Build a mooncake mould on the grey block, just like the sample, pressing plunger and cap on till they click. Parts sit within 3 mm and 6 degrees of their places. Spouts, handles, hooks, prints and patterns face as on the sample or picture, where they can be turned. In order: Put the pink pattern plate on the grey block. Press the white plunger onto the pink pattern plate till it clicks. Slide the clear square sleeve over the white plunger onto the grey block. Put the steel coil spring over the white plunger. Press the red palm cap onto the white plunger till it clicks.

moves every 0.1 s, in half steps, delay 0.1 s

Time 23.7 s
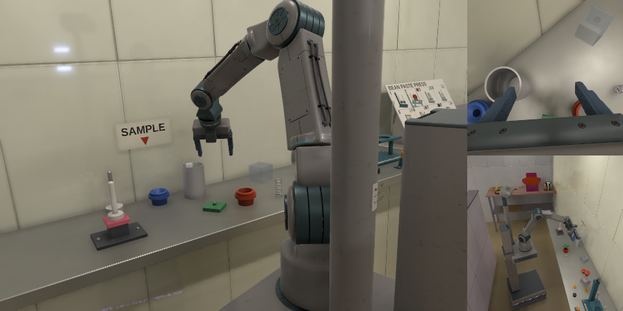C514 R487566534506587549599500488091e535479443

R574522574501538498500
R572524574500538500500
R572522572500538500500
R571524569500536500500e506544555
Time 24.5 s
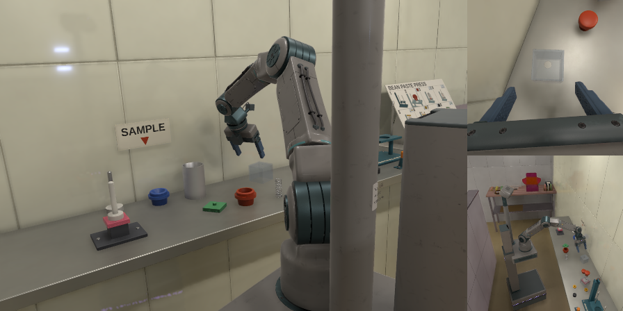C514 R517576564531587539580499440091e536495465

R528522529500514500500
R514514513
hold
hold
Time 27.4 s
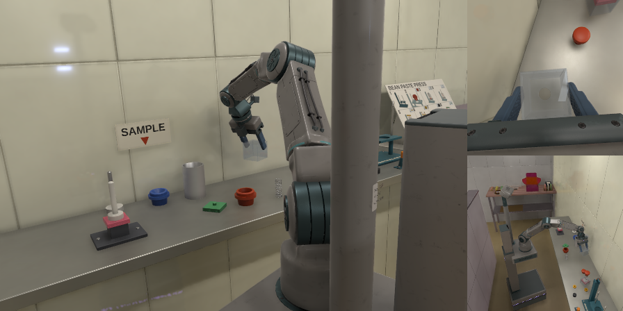C514 R517566565531586540580499440066e536495465

R424466427500474500500
R423474424500472500500
R423478422500472500500
R421476422500474500500
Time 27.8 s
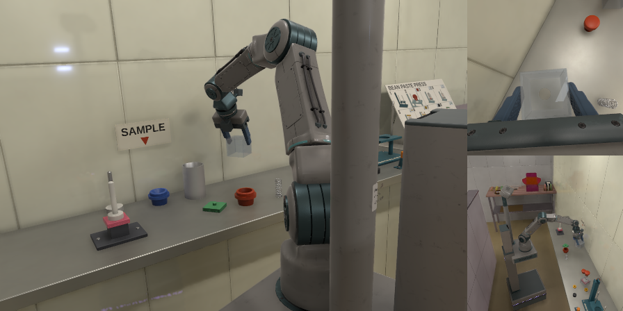C514 R503560551524586545589499455066e534487456

R423476422499474502500e496468452
R423476424498472499500
R425476423498472499500
R421476422500474500500
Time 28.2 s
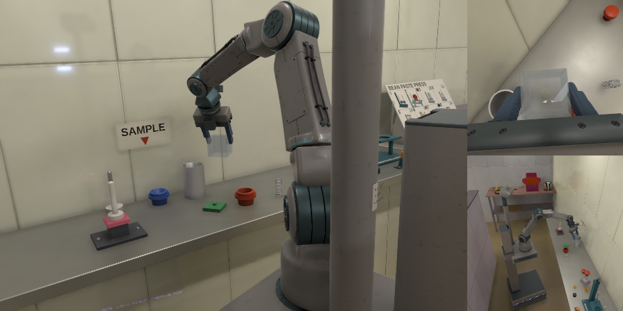C514 R485555533514586549597498475066e532478442

R421476422499474502500
R421476422500472500500
R423478422500472500500
R421478422500472500500
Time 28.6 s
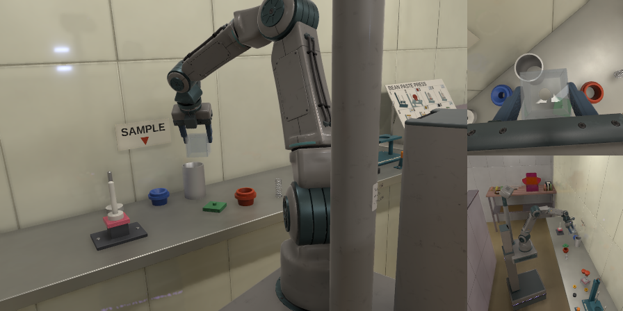C514 R469550517504586551600499494066e530474433

R421476422497474501500
R423476422498474499500
R422476420500472500500e492494480
R422476420500472500500
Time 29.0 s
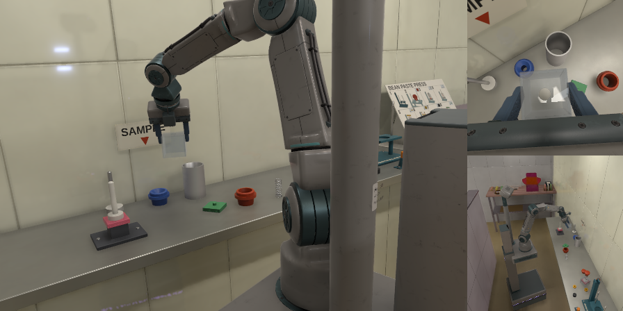C514 R452545501494586550599498514066e528472427

R423476422500474500500
R421476422500472500500
R422478420499472502500
R426482421497474501500
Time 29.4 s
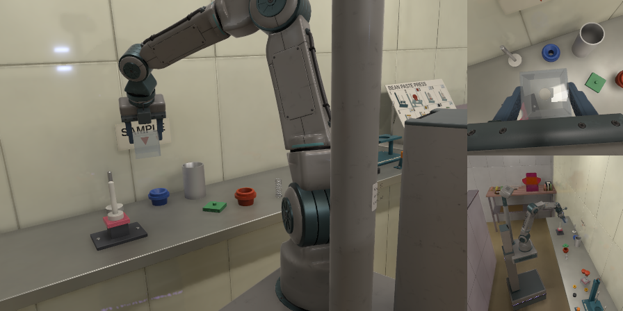C514 R436541484484586548594498533066e525472424

R428490426498476499500
R436506435500478500500
R449526446500480500500
R464542462500486500500
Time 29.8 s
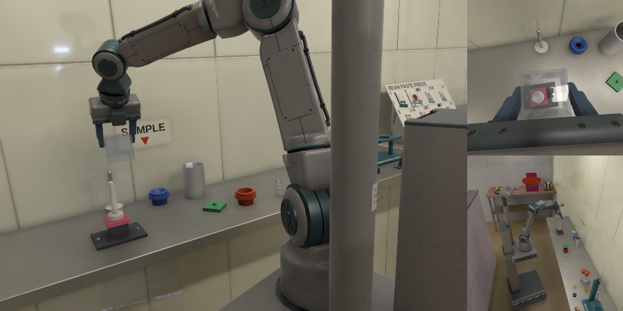C514 R423542471477586545588498548066e520473426

R476554477500492500500
R488560487500496500500e486510523
R496558494
R499554497
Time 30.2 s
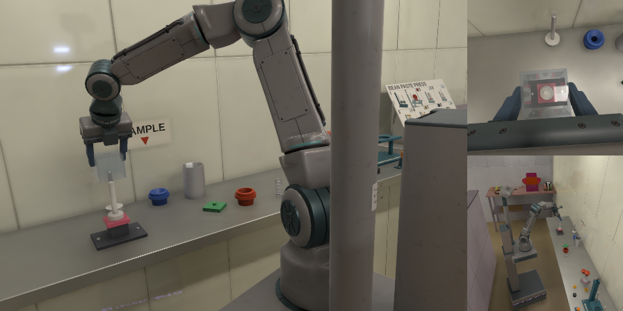C514 R419552467476586544586498551066e517475429

R500554500
R500550500
R502544501
R502530501
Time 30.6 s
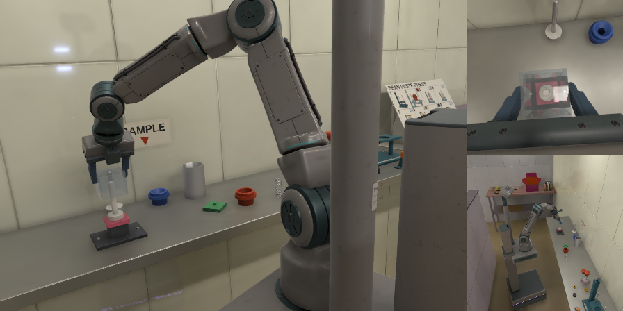C514 R419563467475586544586498552066e514477433

R500512500
hold
hold
R500500500
R500506500
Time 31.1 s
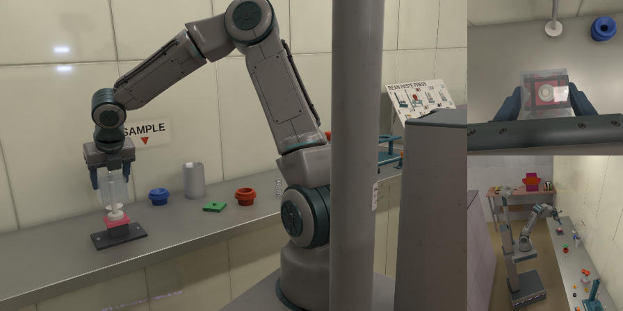C514 R419565467475586544586498552066e513477434

R499516502499500502500
R499526504
R501536503
R500542500
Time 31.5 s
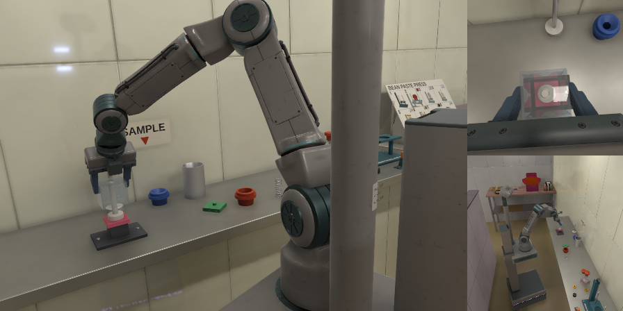C514 R419569468475586544586499552066e512478435

R500544500
R500538500
R502530501
R501528498
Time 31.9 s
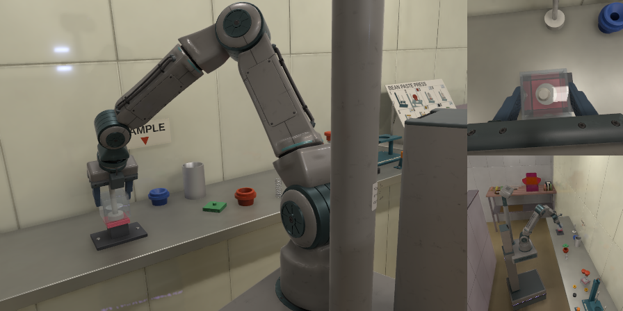C514 R419578468475586544586499552066e508481437

R500536500e486514516
R500542500e483516519
R502542501
R500534500
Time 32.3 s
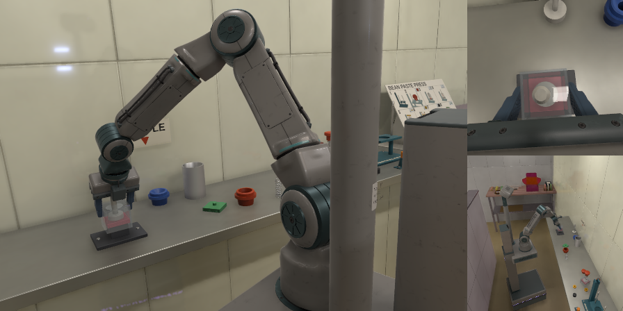C514 R419586468475586543586499552066e504483441

R502526501
R500516500
hold
hold
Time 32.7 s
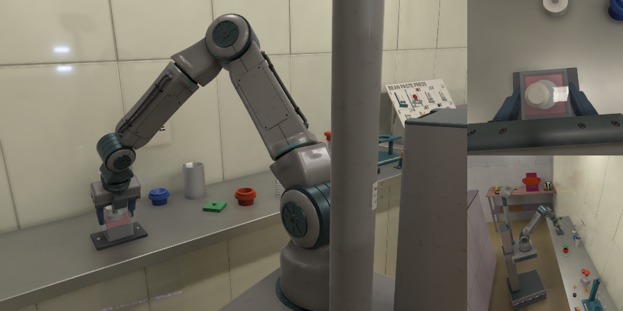C514 R419590468475586544585499552066e503485442

hold
R500502500500502500516
hold
hold
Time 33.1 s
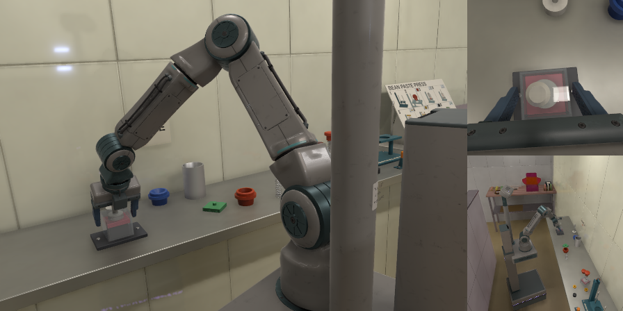C514 R419590468475586544586498551082e502485442

hold
R503492499
R505476493
R506452489
R506424489
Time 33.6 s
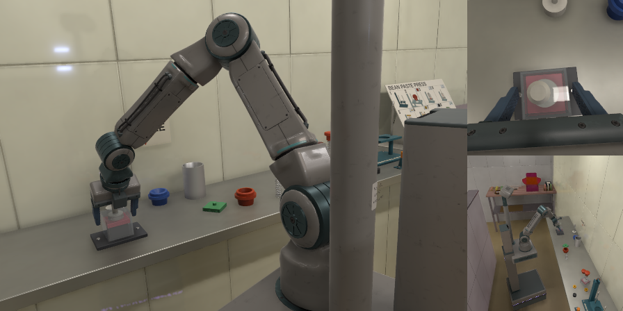C514 R420587467475586544586499551082e505483439

R505404493
R503392497
R509396503
R521410512
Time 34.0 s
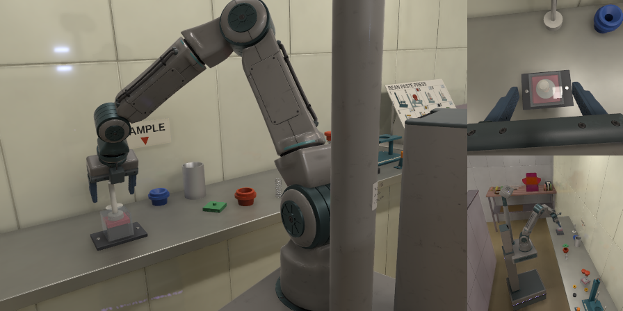C514 R421567466475586544586499551082e514476431

R540432520500502500500
R559456531
R577480540500504500500
R590502546498506499500
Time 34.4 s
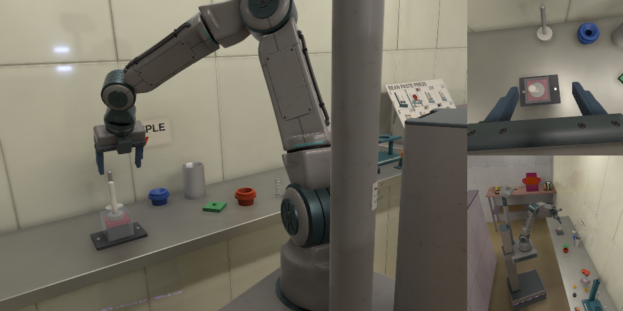C514 R428555469476586544586499550082e522472425

R597514549498508499500
R599520551
R601520552500506500500
R601520552500508500500
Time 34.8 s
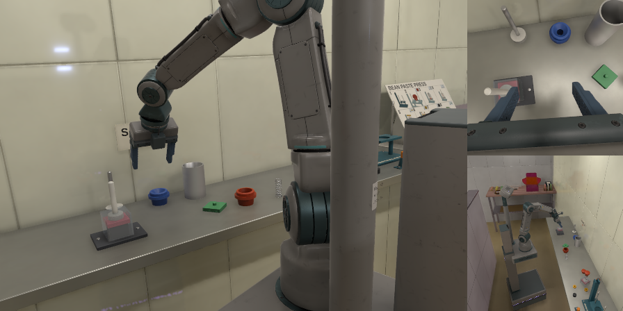C514 R448557479478587544589499547082e529468413

R599520549500508500500
R599520549498506499500
R601520552498506499500
R601520552501506498500
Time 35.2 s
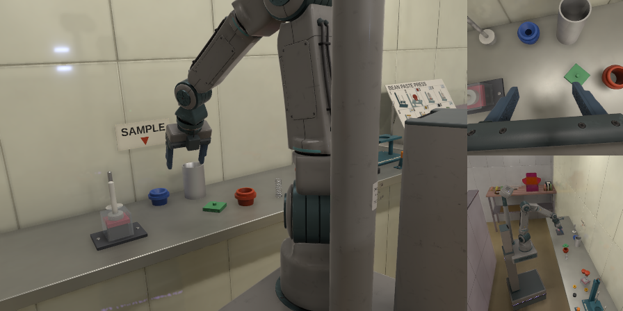C514 R471562491480587545591500542082e532467406

R583516542501506498500
R553510525
R529506514
R522504510
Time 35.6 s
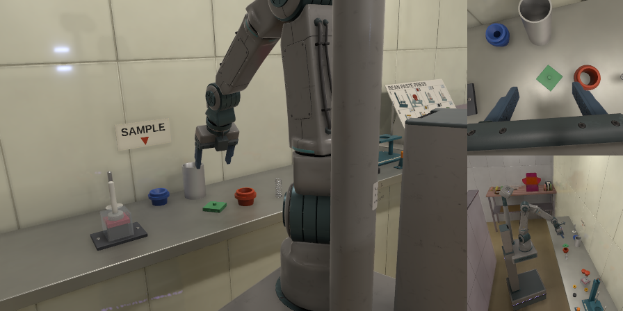C514 R486565498482587545592499539082e533467407

R522504510500502500500
R521504512
R521506512
R521506512500502500500
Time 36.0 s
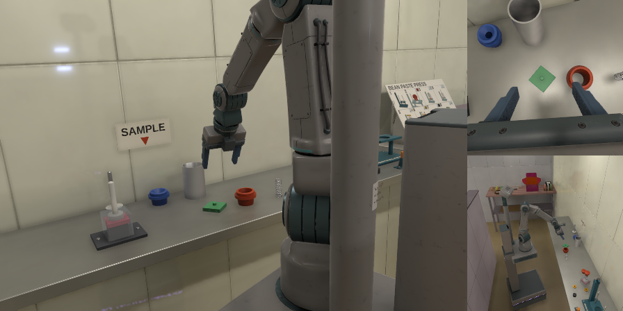C514 R490566500482587545593499538082e534467408

R522504510
R529504514500502500500e523502512
R549508523500502500500e541504523
R574510536500504500500e558506533
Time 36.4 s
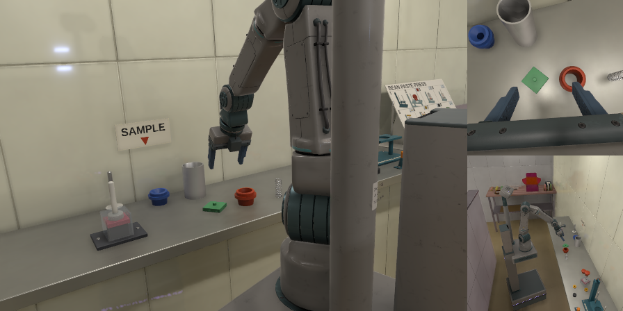C514 R494567502483588545593499537082e534467409

R597514549499506502500e578510544
R604518553499508502500e589516548
R599520549498508499500e592522547
R599520549e595530544
